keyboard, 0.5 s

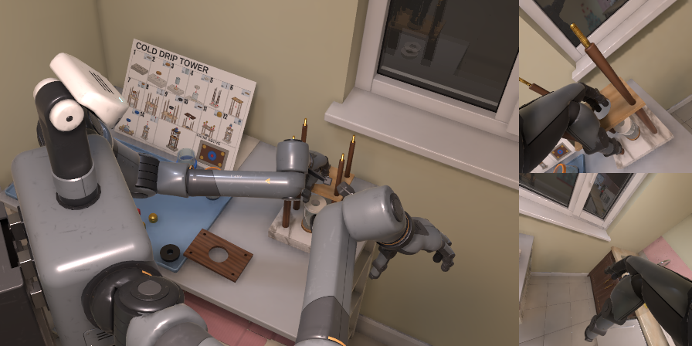R 284 977 733, 0 100 0, 92 0 40, 96, tips 17 -13 122, 29 106 123, 6 107 125, -18 107 121. L 179 1303 1209, 3 100 1, -46 3 -89, 71, tips 17 -3 124, 28 -91 125, 6 -90 125, -13 -40 66. Base. Camera 2315, 2 72 69, 100 -3 0

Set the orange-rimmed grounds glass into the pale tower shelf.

L> a2 r11 s2 z3 ring 0 0 1
